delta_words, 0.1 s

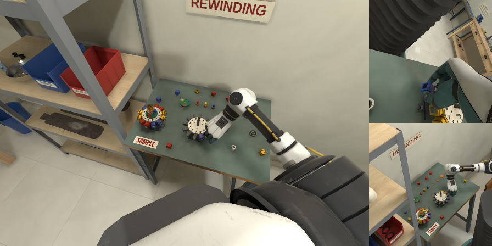R 125 646 359, -13 98 12, -72 -1 -69, 7, tips 15 32 124, 15 63 125, 7 45 63, -10 42 56, -22 42 51. Base. Head -25 55. Camera 1529, 0 82 57, 100 0 0

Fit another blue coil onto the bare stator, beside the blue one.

R left 6 away 8 tipleft 1 close 7t502516495i503483494m500500500r500500500l501499501 B500500500 E500500
